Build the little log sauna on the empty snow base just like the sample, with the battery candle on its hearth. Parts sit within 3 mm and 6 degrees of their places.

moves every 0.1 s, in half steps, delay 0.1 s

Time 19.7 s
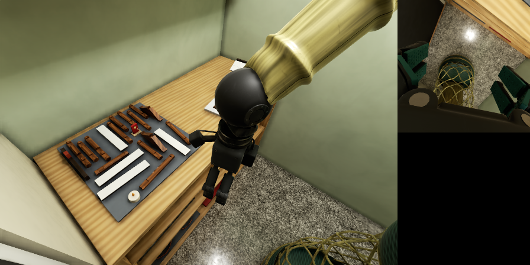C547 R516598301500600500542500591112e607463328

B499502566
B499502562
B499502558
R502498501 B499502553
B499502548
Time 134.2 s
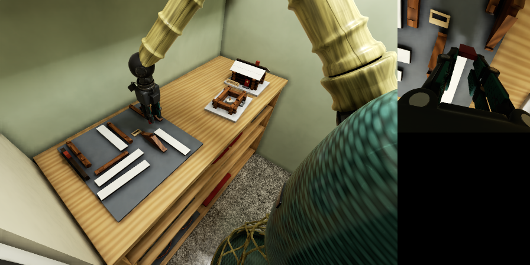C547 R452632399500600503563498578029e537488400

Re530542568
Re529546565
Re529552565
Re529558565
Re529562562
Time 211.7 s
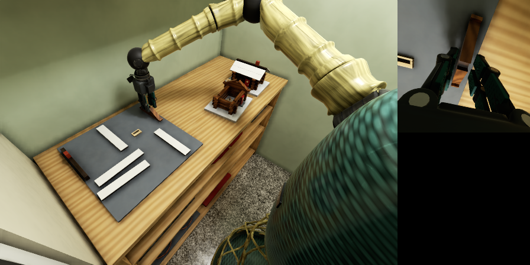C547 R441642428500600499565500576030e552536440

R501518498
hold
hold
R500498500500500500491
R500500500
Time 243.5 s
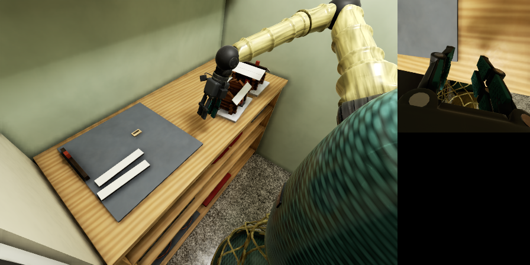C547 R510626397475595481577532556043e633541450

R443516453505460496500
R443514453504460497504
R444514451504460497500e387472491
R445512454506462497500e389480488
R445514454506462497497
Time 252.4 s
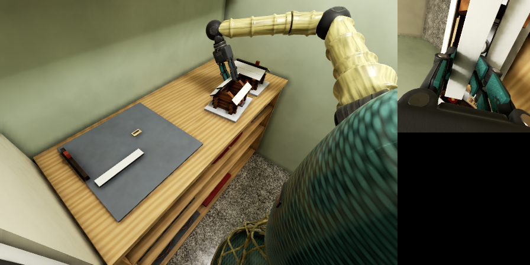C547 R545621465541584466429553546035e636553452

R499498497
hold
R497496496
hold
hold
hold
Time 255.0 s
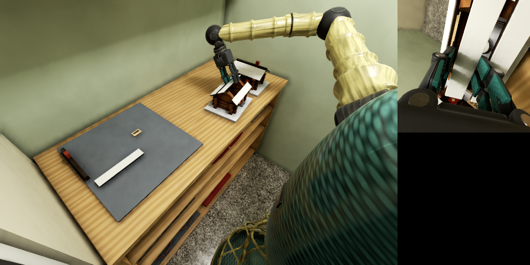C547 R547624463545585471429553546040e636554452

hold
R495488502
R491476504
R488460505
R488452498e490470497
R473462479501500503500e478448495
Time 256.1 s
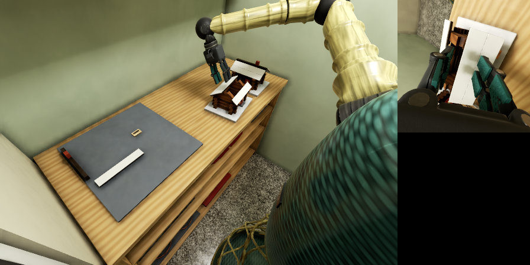C547 R530616450540588474427548549044e625539452

R424522425505504512500e444482500
R424522425505504512500e439486500
R424520425506504510500e436484498
R425520423506502510500e430482495
R423520422505502512500e428484492
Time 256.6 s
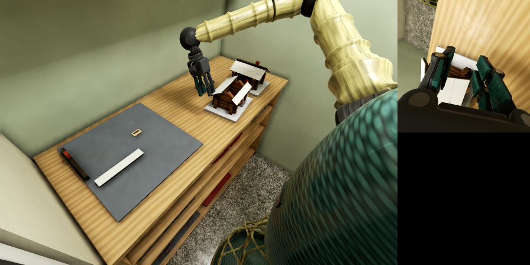C547 R508623428532593479424538554041e604532451

R424520425505504512505e427484489
R424522425505504512500e423486487
R424522425505502512500e420488485
R424522425506502510500e417488482
R422520424506504510500e416490479
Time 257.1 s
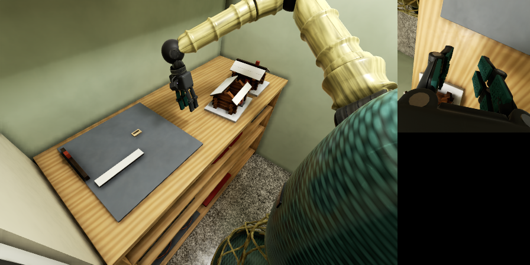C547 R487629408523596484423528557046e581527447

R422520424505504512500e416490475
R424522425505502512500e415494472
R424522425506502510503e415496469
R424522425506502510500e413498464
R422520424506502510500e415498460
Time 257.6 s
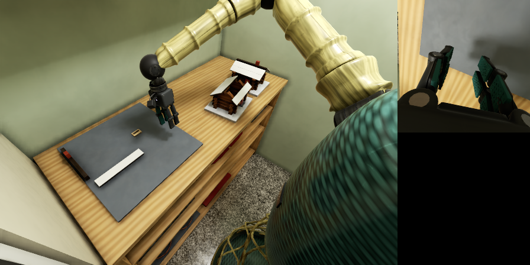C547 R469634390516598489422519560049e562525440

R422520424506504510496e415498456
R424520425505504512500e415498451
R424522425506502510500e416502450
R426522426506502510500e418504446
R427520428506502510500e423504444
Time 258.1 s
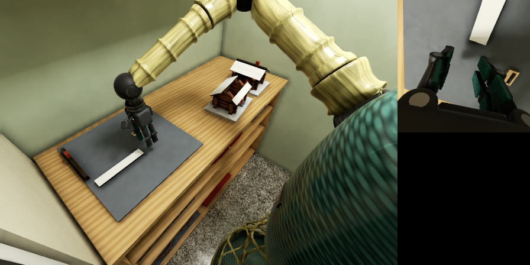C547 R448639370508600495423510563045e538525428

R434520436506502510500e433506447
R444518444504502509500e443506453
R456516455503502506504e453508460
R464514465502502505500e466510471
R478516477502500505500e476510481
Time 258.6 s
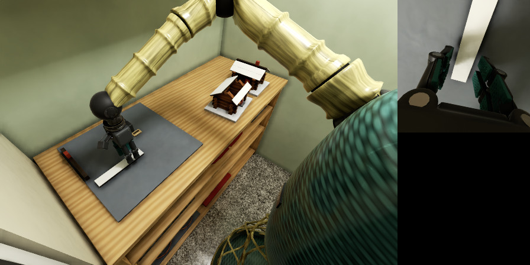C547 R433644355502600499424502564049e520526414

R489516487501500503497
R494508495
hold
hold
hold
hold
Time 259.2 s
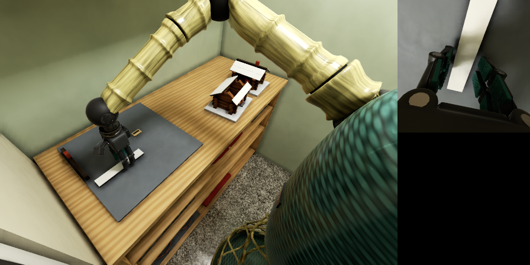C547 R430647353500600499424501565046e516528411

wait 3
R502500501
hold
hold
R500500500
hold
R500502500
R500512500
R501522498502498501500
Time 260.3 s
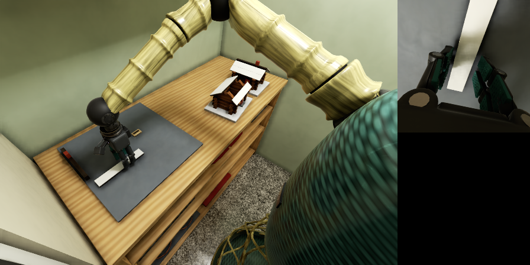C547 R431647353500600499424501565046e517528411

R501524498
R500520500
R500512500
hold
hold
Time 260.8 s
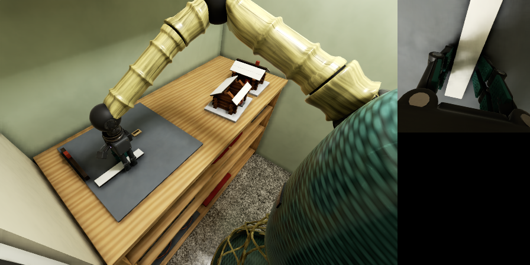C547 R431652353500600500423500564046e515530410

R501498498500500500492
hold
R500500500
hold
R500500500500500500489
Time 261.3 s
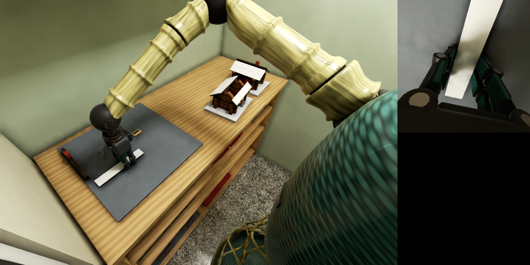C547 R431652353500600500423500564038e515530410

hold
hold
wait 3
R501482498e506496505
R502462501
R510436507
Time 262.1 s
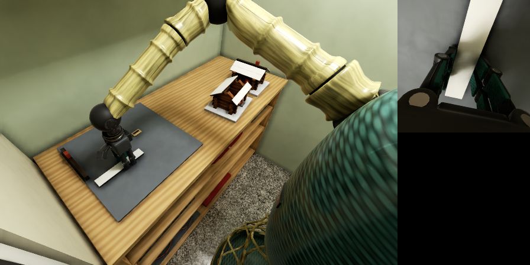C547 R431651353500600500423500564035e515530411

R521420516501500503500e544452519
R542426536503500506500e566448534
R566444555505498507500e581452544
R579462566505498507500e591458550
R584474568505498507500e595466552
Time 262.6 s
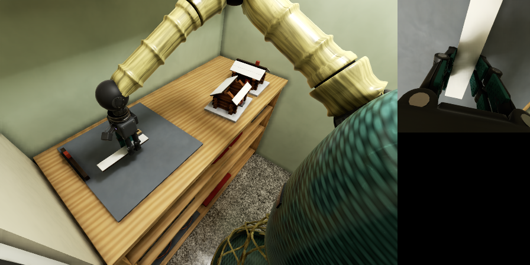C547 R442633362495600503423494563035e535515420

R584478568505498507500e598472551
R584480568505498507500e603478549
R584482568505498507500e606484544
R584480568505496507500e611488542
R585480571508496506500e616494542
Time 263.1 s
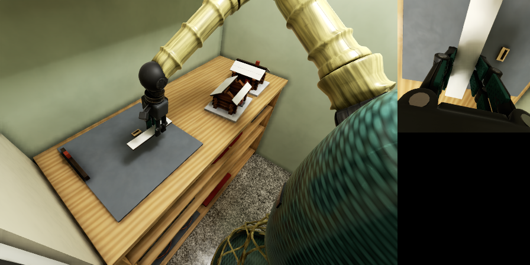C547 R465627381486599507422485561035e564510434

R585480571508498506500e621502540
R584480568507498508500e627510537
R584480568505498507500e634518533
R584480568505498507500e640528530
R583480570507498508500e646542526
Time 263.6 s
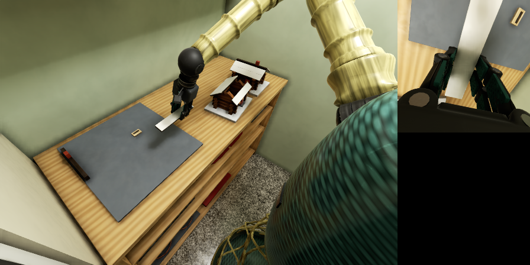C547 R486622398479597512422476558035e593512442

R583482570507498508500e649554521
R580482567505498507500e647568516
R573482563506498505500e637580510
R567484557506498505500
R561486552506498505500
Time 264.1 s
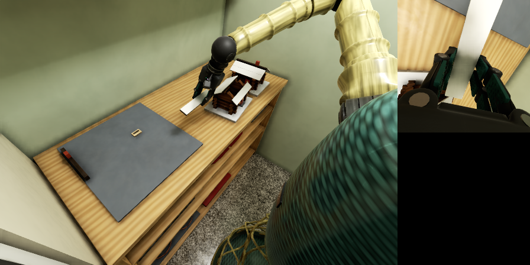C547 R509617417470594516423466554035e640535447

R554488544504500505500
R547490540504500505500
R543490538
R543490538504498502500
R545490539504498505500e555646477
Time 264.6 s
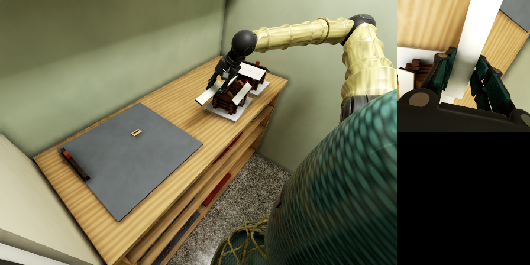C547 R522614428465592518425461553035e659561445

R545490539504500505500
R552490543504500505500e547610461
R561484552505498507500e558600449
R575484564505498507500e565588439
R580486567505500507500e560582436
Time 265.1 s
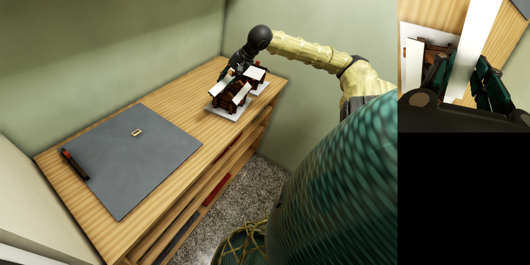C547 R538610441458589520426454549035e678600432

R572492562506500505500e548576442
R559506551504498505500e532572447
R549518541503498504500
R534536529504500502500
R521548520504500502500
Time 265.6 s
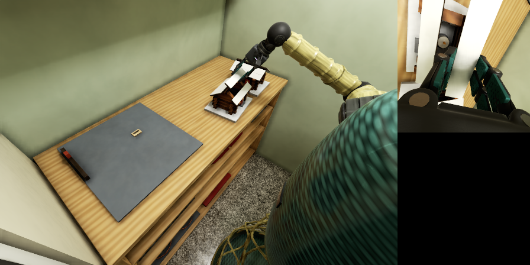C547 R554611454453585522428448547035e686616420

R511546510
R504534502e507518483
R501516498
hold
hold
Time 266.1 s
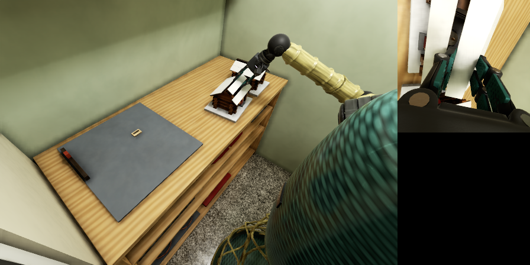C547 R557620456452585524429447546035e689622413

R498500499
hold
R495506502
R493510505
R492512507500502500500
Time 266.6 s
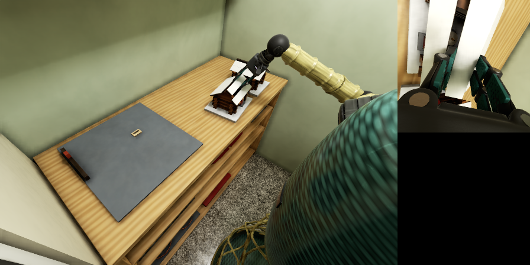C547 R556621457452585524428447546035e689622413

R493510505
R496506503
R501502503
R502502501504502497500
R498502499507506495500
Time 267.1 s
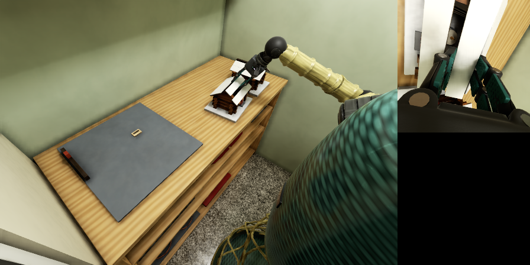C547 R556624458453585525429447546035e689621414

R496502498506506497500
R496500498504502497500
hold
R498500499
hold
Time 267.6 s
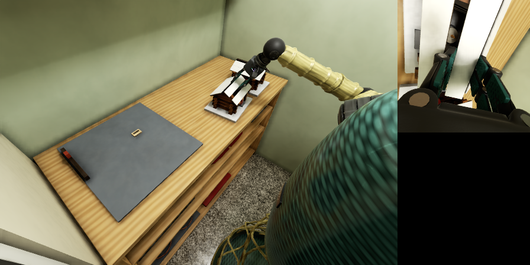C547 R555624458456585529429448546035e689619415

hold
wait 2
R500500500500500500515
R500500500500500500505
hold
R499500497
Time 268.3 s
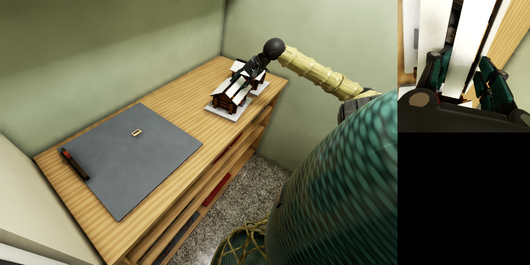C547 R555624458456585529429448546046e689619415

hold
hold
R502492496
R508482493e500510496
R511466492e498508499
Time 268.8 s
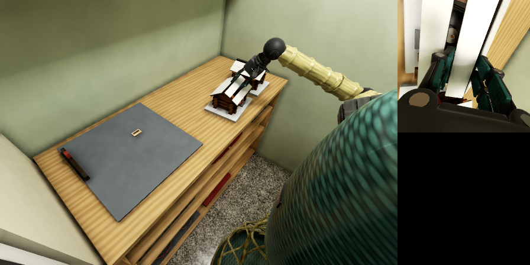C547 R556623458456585529429447546040e689620415

R508450493e493496510
R489448486498496499500e486474527
R462458473499490497500e477448544
R434476461498486495503e467430559
R416494450497482494500e456414567
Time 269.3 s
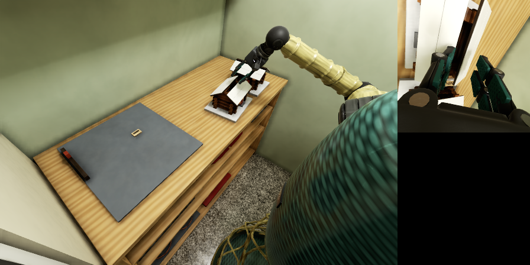C547 R551612453456586526426448543040e686614420

R409504446495478493500e446400569
R407510445495478493496
R410510447497478494495
R417512448498480495500
R421510452498482495500
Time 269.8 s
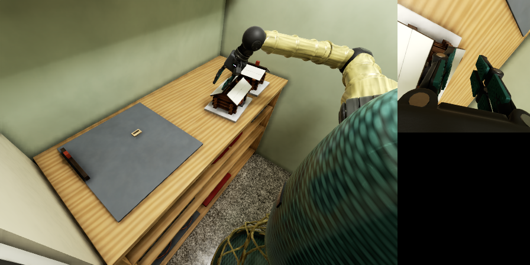C547 R527614440458590515415456530038e671585439

R425510454497482494500
R423510453496482495500
R421510452497480496500
R418512450498480495503
R414512449499480493500
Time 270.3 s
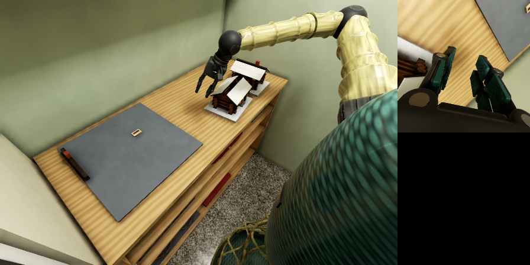C547 R504618426463593506408462514040e641545449

R408512448499478493497
R407512445499478493500
R407512445498478495500
R407512445498478495500
R406512447499478493500e369470484
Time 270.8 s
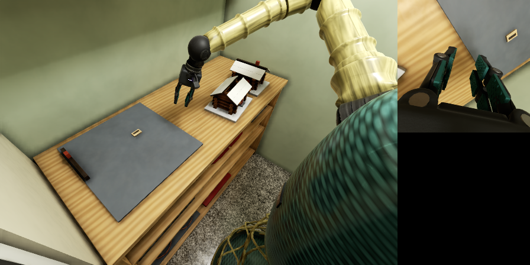C547 R481621413469595499405469497037e611527449

R406512447501478494500e373478479
R407514445501478494500e375488476
R407512445501478494503e379496473
R407512445501478494503e382502468
R406512447501478494497e384504462
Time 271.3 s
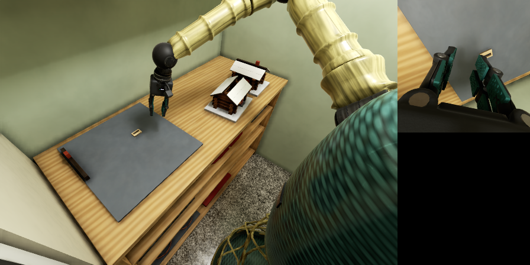C547 R456625398477597494405476477039e576521443

R404512446503478495500e388510460
R405514444503478495495e391520459
R407514445504480493500e393522454
R406512447504480493500e396524448
R406512447503478495500e402528447
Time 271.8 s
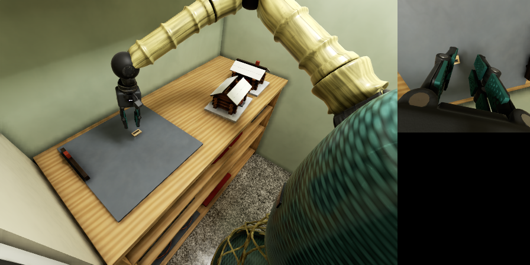C547 R431628384486599493410484458033e545524432

R409514446505478496500e404528441
R409514446505478496500e405530435
R406514447505478496503e407538432
R406512447505480496500e410540426
R408514448507480495496e414540419
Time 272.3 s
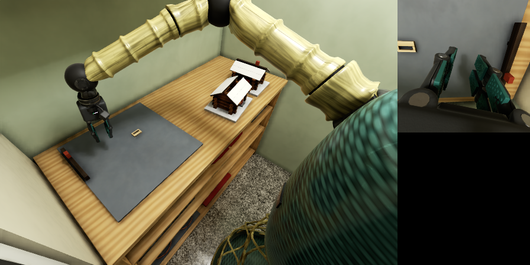C547 R403633368495600494421492439036e513535411

R410512449506478497500
R415514451506480497500
R426516457506484497500
R440518464505486498500
R453520473504488500500
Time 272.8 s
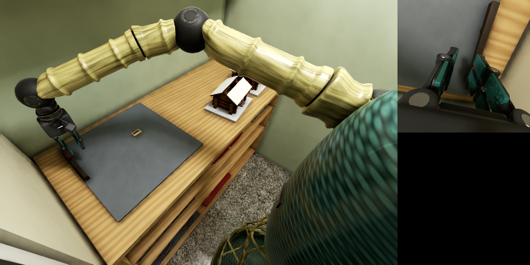C547 R383637356500600498432498427031e496544392

R465522484
R481524493502496501500e485530481
R494518499
hold
R500500500
